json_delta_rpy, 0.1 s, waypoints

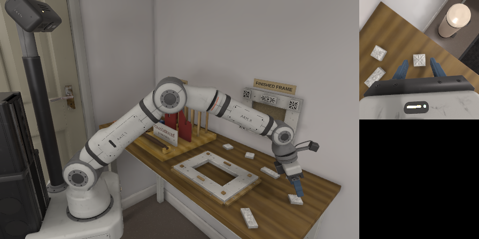R 769 -220 61, 38 -16 -91, -39 -92 0, 57. Base. Camera 184 -736 564, 26 89 -36, 96 -28 2

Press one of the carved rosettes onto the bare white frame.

{"arm": {"position": {"x": 5.1, "y": -2.5, "z": -8.1}, "rotation": {"roll": -0.2, "pitch": -0.4, "yaw": -1.4}}, "base": {"forward": -0.3, "left": 0.0, "turn_left": 0.0}}
